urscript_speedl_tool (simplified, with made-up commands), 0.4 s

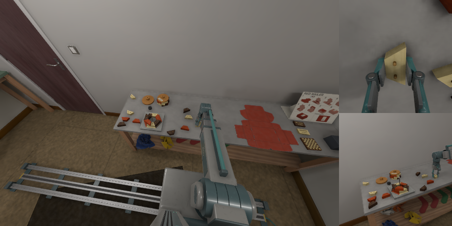R 267 880 540, 0 100 0, -87 0 50, 33. Base. Camera 899, 0 80 60, 100 0 0

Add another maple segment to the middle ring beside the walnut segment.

speedl(in_tool([0.000, 0.000, 0.000, 0.00, 0.00, 0.00]), a=5)
rq_move(253)
set_base([0.000, 0.000, 0.000])
